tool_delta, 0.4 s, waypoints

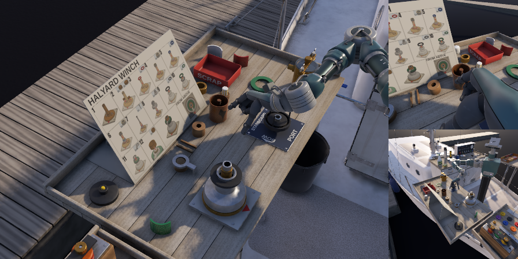R 146 982 1028, -61 77 -19, -30 -1 95, 68, tips 15 -10 124, 15 102 125, 7 43 74, -10 41 66, -21 40 59. Base. Camera 1094, 1 71 71, 100 -1 0

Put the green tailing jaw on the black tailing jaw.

R425615479468498539501t500500500i500502500m500500500r500500500l500500500 B500500500
